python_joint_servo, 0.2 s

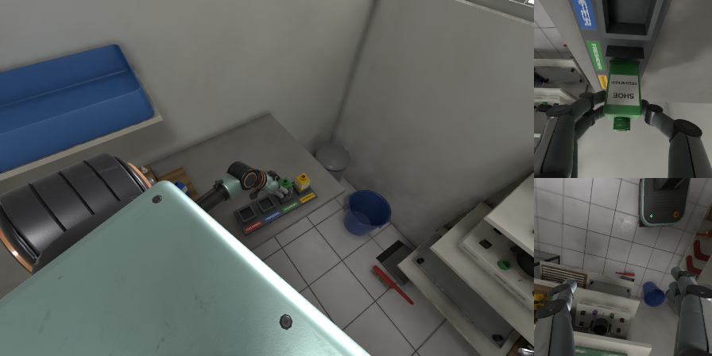R joints -6 77 124 76 -92 -57, 374 -404 315, 0 0 -100, 0 100 0, 126, tips 0 -75 146, 12 74 147, -12 74 147. L joints -11 22 99 37 -47 -113, 504 294 108, 63 -23 -74, 34 94 0, 38, tips 0 28 145, 12 -28 146, -12 -28 146. Torso joints 872. Base. Head 40 55. Camera 107 45 823, 44 37 -82, 64 -77 0
right.servo_j([-0.108, 1.343, 2.159, 1.323, -1.606, -0.999])
right.gripper.move(0.126)
right.move_thumb(0.000, -0.075, 0.146)
right.move_index(0.012, 0.074, 0.147)
right.move_middle(-0.012, 0.074, 0.147)
left.servo_j([-0.195, 0.383, 1.731, 0.645, -0.829, -1.972])
left.gripper.move(0.038)
left.move_thumb(0.000, 0.028, 0.145)
left.move_index(0.012, -0.028, 0.146)
left.move_middle(-0.012, -0.028, 0.146)
torso.move(0.872)
base.move(0.000, 0.000, 0.000)
head.move(0.696, 0.961)

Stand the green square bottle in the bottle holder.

right.servo_j([-0.105, 1.340, 2.159, 1.321, -1.610, -1.000])
left.servo_j([-0.193, 0.383, 1.735, 0.641, -0.843, -1.977])
left.gripper.move(0.025)
left.move_thumb(0.000, 0.026, 0.145)
left.move_index(0.012, -0.026, 0.146)
left.move_middle(-0.012, -0.026, 0.146)
head.move(0.694, 0.961)
